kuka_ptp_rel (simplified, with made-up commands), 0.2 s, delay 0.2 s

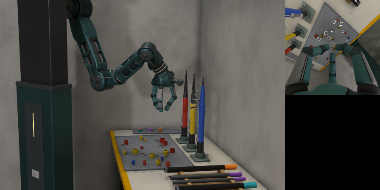R joints 86 19 109 31 -99 145, 168 -405 238, 3 3 -100, -80 60 0, 21, tips 0 -19 152, 16 9 152, -16 9 152. Torso joints 734. Base. Camera -1062 -1232 548, 79 59 -17, 61 -80 1

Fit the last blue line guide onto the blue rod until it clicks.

PTP_REL {A1 4.39, A2 -7.21, A3 -2.06, A4 -2.63, A5 10.88, A6 0.36}
GRIP(21.2)
